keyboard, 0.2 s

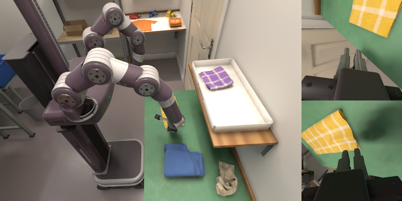R 62 820 562, -6 87 50, -16 48 -86, 13. L 17 835 896, 78 62 11, -62 78 -8, 13. Base. Camera 1653, -5 73 68, 100 7 0

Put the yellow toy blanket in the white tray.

R> r6 w13 k1 q1 l4 z10
